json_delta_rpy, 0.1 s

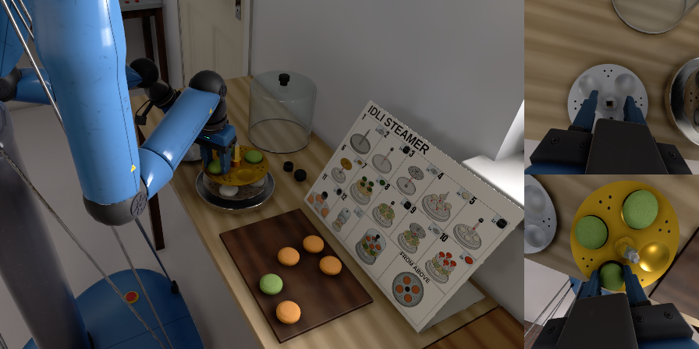R 337 -7 98, 11 8 -99, 58 -82 0, 40. L 350 226 62, 50 0 -87, 0 -100 0, 46. Base. Camera 16 -785 744, 39 68 -63, 88 -47 5

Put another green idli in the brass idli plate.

{"right": {"position": {"x": 0.2, "y": -0.1, "z": -0.7}, "grip": 0.60}}
